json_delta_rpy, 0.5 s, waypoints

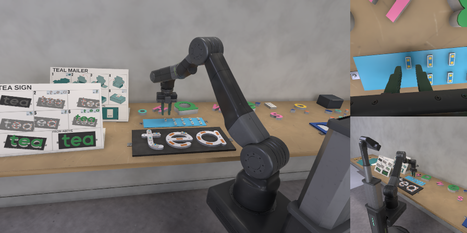R 699 74 54, 0 0 -100, -27 -96 0, 27. Base. Camera -324 547 586, 80 -42 -44, -43 -90 6

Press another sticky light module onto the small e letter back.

{"arm": {"position": {"x": 1.0, "y": 0.6, "z": -17.3}, "rotation": {"roll": 0.0, "pitch": 0.0, "yaw": 0.2}}, "base": {"forward": 0.0, "left": -0.1, "turn_left": 0.0}}
